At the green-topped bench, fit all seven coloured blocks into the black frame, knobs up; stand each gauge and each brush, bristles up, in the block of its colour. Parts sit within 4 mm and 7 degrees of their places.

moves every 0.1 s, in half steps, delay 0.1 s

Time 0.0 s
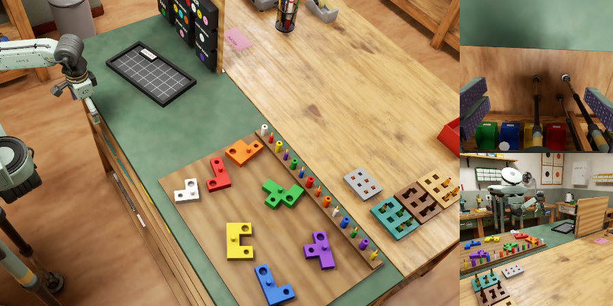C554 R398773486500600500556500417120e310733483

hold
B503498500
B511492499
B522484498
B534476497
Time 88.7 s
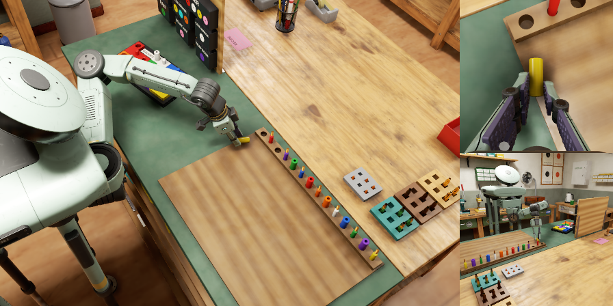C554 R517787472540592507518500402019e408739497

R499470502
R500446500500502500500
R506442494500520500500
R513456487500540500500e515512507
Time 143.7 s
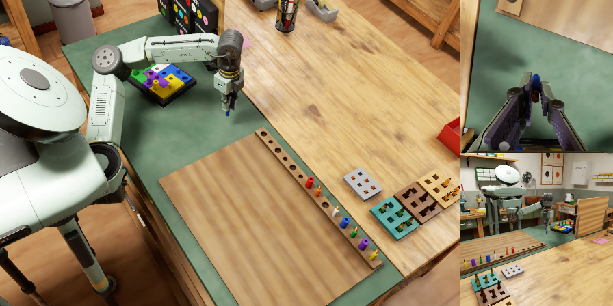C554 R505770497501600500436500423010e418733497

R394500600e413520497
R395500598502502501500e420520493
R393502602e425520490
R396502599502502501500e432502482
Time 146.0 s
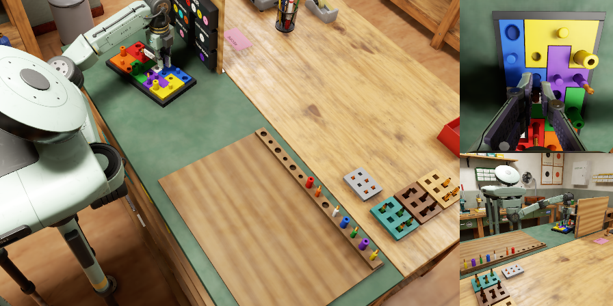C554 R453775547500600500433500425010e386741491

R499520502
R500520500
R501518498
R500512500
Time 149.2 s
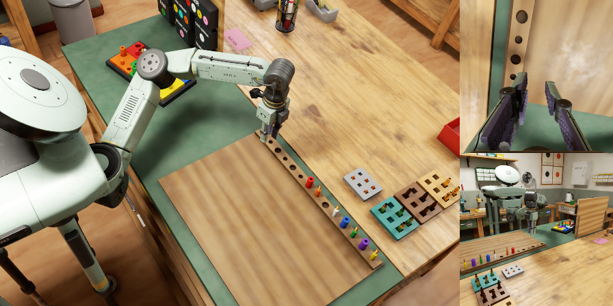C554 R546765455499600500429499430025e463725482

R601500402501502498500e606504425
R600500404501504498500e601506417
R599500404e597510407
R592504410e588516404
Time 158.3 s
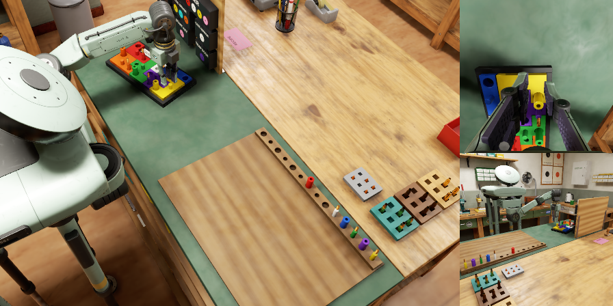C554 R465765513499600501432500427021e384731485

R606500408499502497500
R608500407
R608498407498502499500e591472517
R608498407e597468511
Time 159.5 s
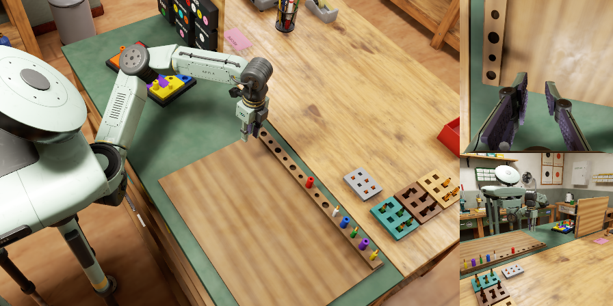C554 R534765453499600500429500429024e451726488

R607498409e626518448
R610500407499502497500e620514434
R607500411499502497500e608504421
R607500409501502498500e606504406
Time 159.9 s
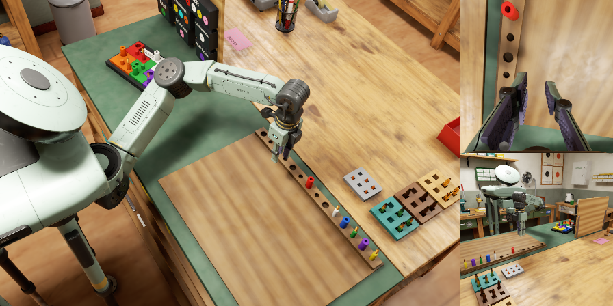C554 R554765436499600500428499430024e476728475

R607500409501502498500e598506397
R607502409501502498500e595510383
R607502411e589514369
R599506421e572520363
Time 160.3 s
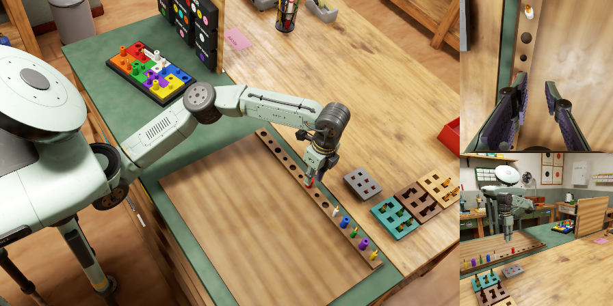C554 R576765417498600500428499431024e497730450

R589510428501502496500e561522358
R563520449
R539526471
R519518494
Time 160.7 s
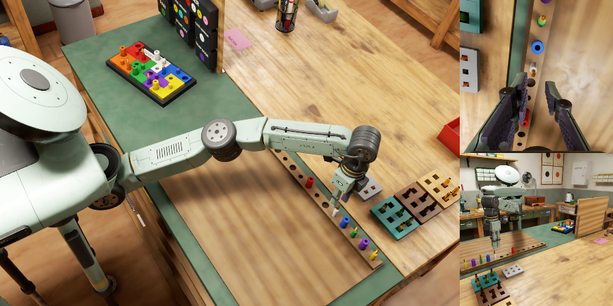C554 R589768405499600500427499432024e506735427

hold
hold
R501500503
R501504503
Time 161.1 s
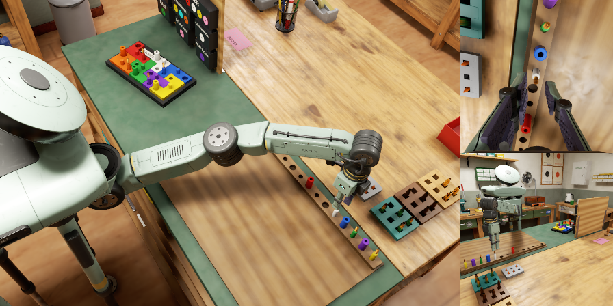C554 R590769405500600500427500432024e506736426

R502526501
R500552500
R499560502
R499548502498500499482
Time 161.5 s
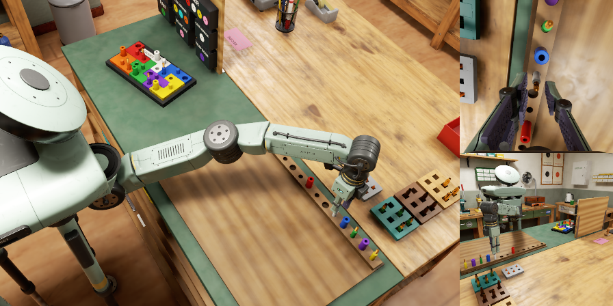C554 R590778405500600500427500432024e507739432

R500526500
hold
hold
R500500500
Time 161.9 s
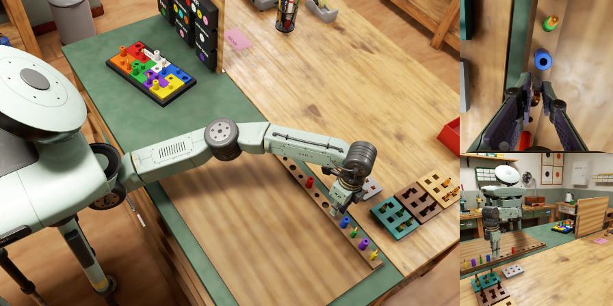C554 R590781405500600500427500432011e507741434

hold
hold
hold
R500496500
R500474500
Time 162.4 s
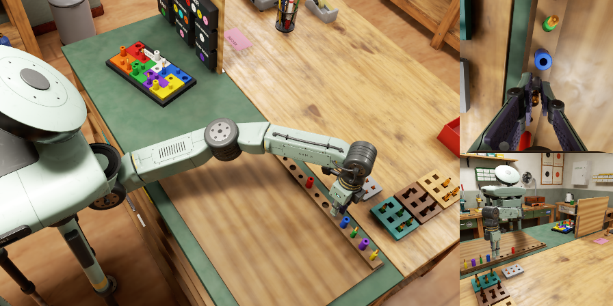C554 R590781405500600500427500432010e507741434

R497446503
R481438521e485462508
R457448543e470460560
R430466574e450466614
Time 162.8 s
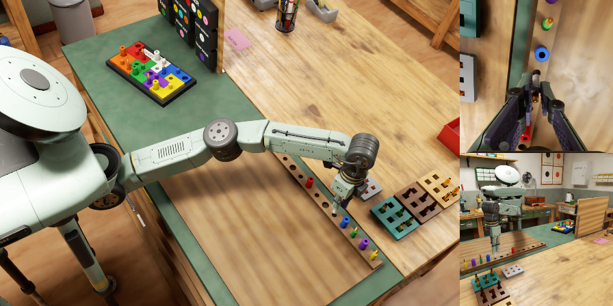C554 R588771407501600500427501432010e504734437

R410480595499498502500e427474640
R398488608e414480640
R397490605499498504500e408486622
R397490605e402488609
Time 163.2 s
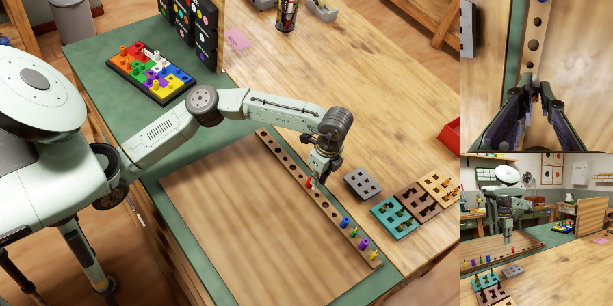C554 R569767427501600500428501431010e486730465

R397492605499498502500e400492596
R397492605499498502500e393494585
R396492607499498502500e389500576
R396490607499498502500e390504565
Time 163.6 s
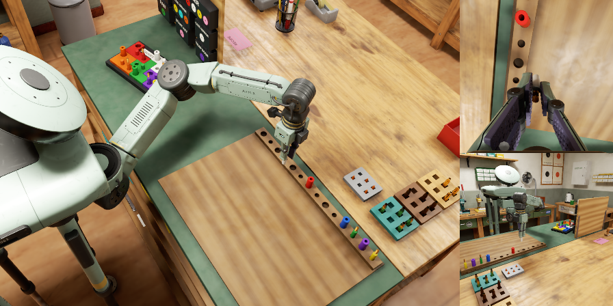C554 R546765451501600500429501430010e464728483

R396490607e389508557
R398492606499498502500e390510546
R398492606e391512538
R396492607499498502500e389516531
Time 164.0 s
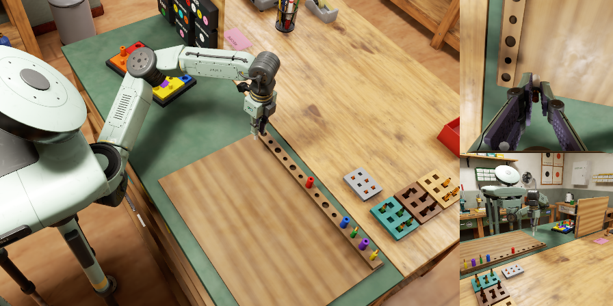C554 R525763472501600500430501429010e441731494

R396490607501498503500e394516522
R396492607501498503500e398518515
R396492607e401514506
R395492609499498502500e397496492
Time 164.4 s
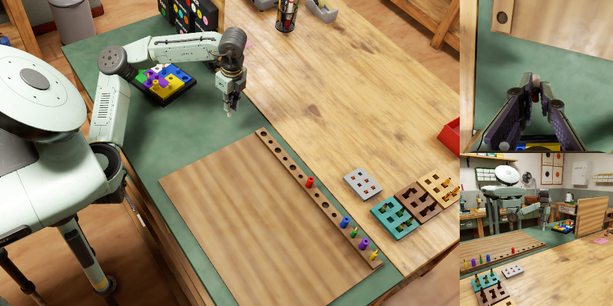C554 R506762491500600500430500428010e419734497

R396490607e404492486
R401490605500498500500e420500487
R398492606502498501500e428498483
R398490608e434486477
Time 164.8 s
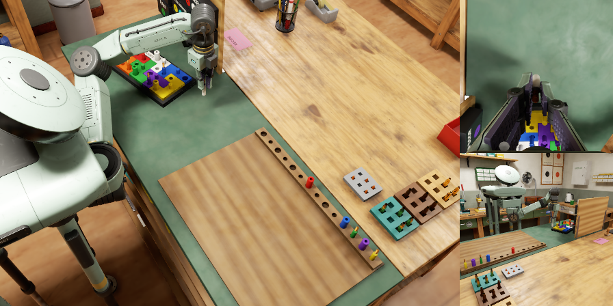C554 R482760516500600499431500427010e402733494

R397490605502498501500e444488478
R400490602502498501500e462500488
R401494605502496501500e473508493
R407500598e484510499
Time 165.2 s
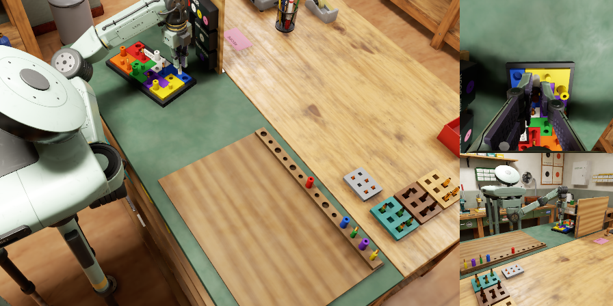C554 R461757537501600499433500426010e393733491

R414512590e487512500
R434544567e482526505
R455576548e474530502
R479582527e474518496
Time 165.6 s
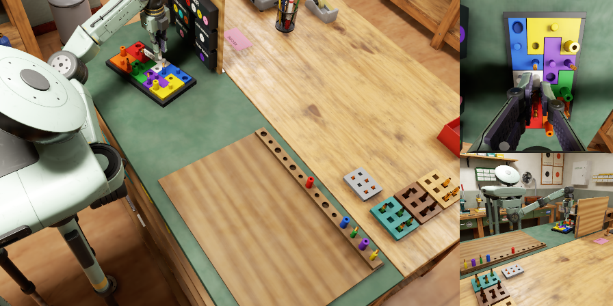C554 R447766552500600500433500426010e388738491

R493564508e480510496
R500536500
hold
R500502500
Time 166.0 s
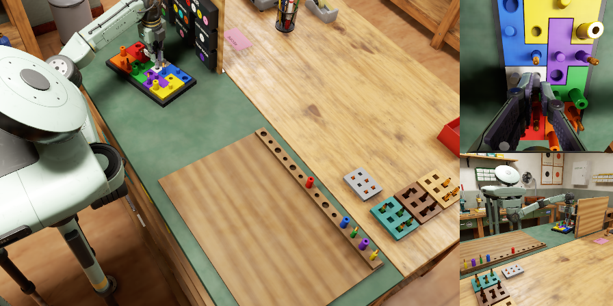C554 R446775553500600500433500426010e386739490

hold
hold
R500502500
R503506499
R503512499
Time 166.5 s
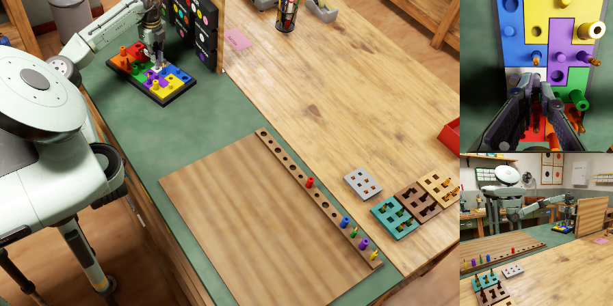C554 R446775553500600500433500426010e385740490

R500518500
R500520500
R500520500
R500514500
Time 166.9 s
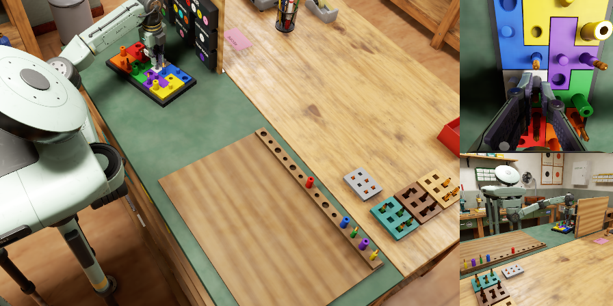C554 R446779553500600500433500426010e384742491

R500508500500500500510
R500504500500500500508
hold
hold
hold
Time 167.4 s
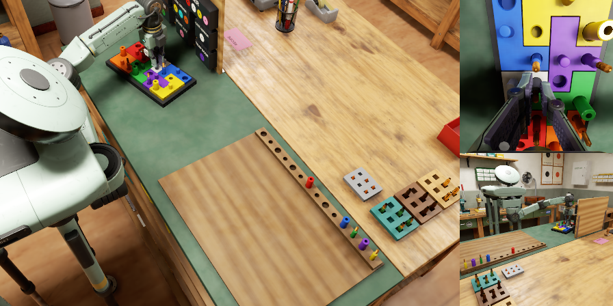C554 R446780553500600500433501426013e384742491

hold
R500496500
R500472500
R501446498e514468496
